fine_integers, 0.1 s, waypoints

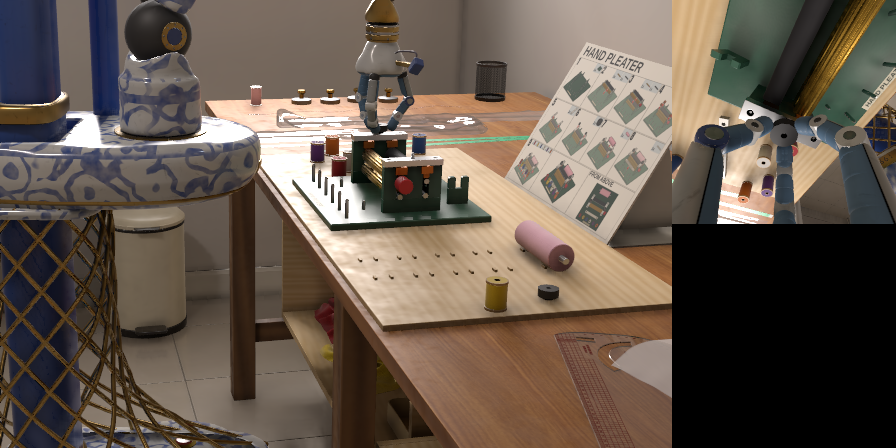R 442 76 930, 0 0 -100, -99 -16 0, 26, tips 0 -21 146, 18 11 146, -17 11 146. Base. Camera 325 -1908 1338, 2 96 -29, 100 -2 2
44244,7619,92979,-23924,20352,43,2584,0,-2141,14631,1761,1105,14647,-1744,1088,14644,0,0,0

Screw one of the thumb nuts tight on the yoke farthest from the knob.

44258,7640,93046,-30023,9273,35,2829,0,-2237,14609,1904,1073,14541,-1811,993,14604,25,-29,0
